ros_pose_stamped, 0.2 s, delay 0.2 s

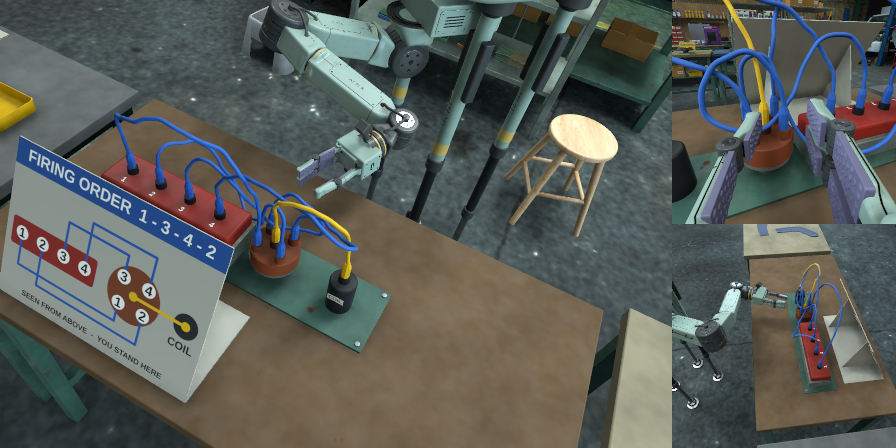R 633 416 1022, 93 36 -8, 36 -93 0, 41. Base. Camera 940 1063 1742, -33 -56 -76, -92 36 13
pose: {position: {x: 0.6328, y: 0.4155, z: 1.0224}, orientation: {x: -0.721, y: -0.134, z: -0.668, w: 0.125}}
gripper: {position: 0.0413}
base: {forward: 0.0000, left: 0.0000, turn_left: 0.000}

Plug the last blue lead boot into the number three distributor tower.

pose: {position: {x: 0.5947, y: 0.4014, z: 1.0444}, orientation: {x: -0.721, y: -0.134, z: -0.668, w: 0.125}}
gripper: {position: 0.0802}
base: {forward: -0.0001, left: 0.0000, turn_left: 0.000}
